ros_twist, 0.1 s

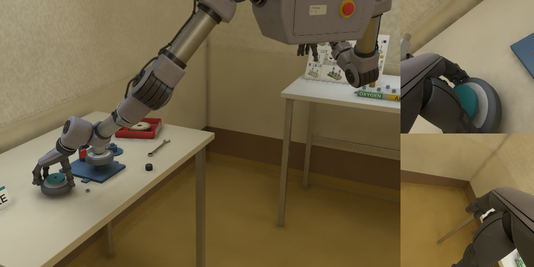R 522 -339 325, 0 0 -100, 100 0 0, 96, tips 15 -12 123, 26 105 124, 5 106 125, -16 106 122, -40 102 103. L 295 717 35, 0 0 -100, -60 -80 0, 93, tips 14 9 124, 25 -98 126, 5 -101 126, -15 -97 121, -38 -94 107. Base. Camera -1126 723 737, 88 -31 -37, -33 -94 0

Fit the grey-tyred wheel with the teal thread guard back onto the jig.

right_twist: {linear: {x: 0.000, y: 0.000, z: 0.000}, angular: {x: 0.00, y: 0.00, z: 0.00}}
right_gripper: {position: 0.096}
right_thumb: {thumb_x: 0.000, thumb_y: 0.000, thumb_z: 0.000}
right_index: {index_x: 0.000, index_y: 0.000, index_z: 0.000}
right_middle: {middle_x: 0.000, middle_y: 0.000, middle_z: 0.000}
right_ring: {ring_x: 0.000, ring_y: 0.000, ring_z: 0.000}
right_little: {little_x: 0.000, little_y: 0.000, little_z: 0.000}
left_twist: {linear: {x: 0.023, y: -0.037, z: 0.193}, angular: {x: 0.00, y: 0.00, z: 0.00}}
left_gripper: {position: 0.078}
left_thumb: {thumb_x: -0.002, thumb_y: -0.020, thumb_z: -0.001}
left_index: {index_x: 0.000, index_y: 0.000, index_z: 0.000}
left_middle: {middle_x: 0.000, middle_y: 0.000, middle_z: 0.000}
left_ring: {ring_x: -0.003, ring_y: 0.010, ring_z: 0.004}
left_little: {little_x: 0.000, little_y: 0.000, little_z: 0.000}
cmd_vel: {linear: {x: 0.000, y: 0.000}, angular: {z: 0.00}}
